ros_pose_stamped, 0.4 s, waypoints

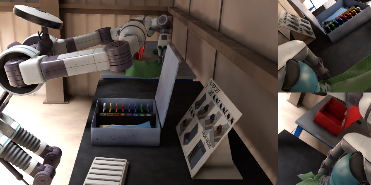R 625 272 1064, 1 -1 -100, 0 100 -1, 0, tips 22 54 150, 31 71 154, 6 67 152. L 812 269 1062, 0 0 -100, 2 100 0, 0, tips 23 -52 151, 32 -69 154, 6 -64 152. Base. Camera 593 -1654 1535, 4 94 -34, 100 -3 3
right_pose: {position: {x: 0.6254, y: 0.2718, z: 1.0639}, orientation: {x: 0.000, y: 1.000, z: -0.005, w: 0.004}}
right_gripper: {position: 0.0000}
right_thumb: {thumb_x: 0.0219, thumb_y: 0.0540, thumb_z: 0.1503}
right_index: {index_x: 0.0306, index_y: 0.0707, index_z: 0.1537}
right_middle: {middle_x: 0.0058, middle_y: 0.0674, middle_z: 0.1519}
left_pose: {position: {x: 0.8119, y: 0.2693, z: 1.0623}, orientation: {x: -0.008, y: -1.000, z: -0.002, w: 0.001}}
left_gripper: {position: 0.0000}
left_thumb: {thumb_x: 0.0230, thumb_y: -0.0521, thumb_z: 0.1512}
left_index: {index_x: 0.0324, index_y: -0.0689, index_z: 0.1545}
left_middle: {middle_x: 0.0060, middle_y: -0.0641, middle_z: 0.1523}
base: {forward: 0.0000, left: 0.0000, turn_left: 0.000}

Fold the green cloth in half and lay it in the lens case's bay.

right_pose: {position: {x: 0.5863, y: 0.2388, z: 1.0767}, orientation: {x: -0.001, y: 1.000, z: -0.007, w: 0.001}}
right_thumb: {thumb_x: 0.0248, thumb_y: 0.0762, thumb_z: 0.1403}
right_index: {index_x: 0.0293, index_y: 0.0520, index_z: 0.1458}
right_middle: {middle_x: 0.0062, middle_y: 0.0620, middle_z: 0.1492}
left_pose: {position: {x: 0.7729, y: 0.2368, z: 1.0749}, orientation: {x: -0.008, y: -1.000, z: -0.002, w: 0.002}}
left_thumb: {thumb_x: 0.0248, thumb_y: -0.0782, thumb_z: 0.1391}
left_index: {index_x: 0.0289, index_y: -0.0486, index_z: 0.1451}
left_middle: {middle_x: 0.0061, middle_y: -0.0590, middle_z: 0.1496}
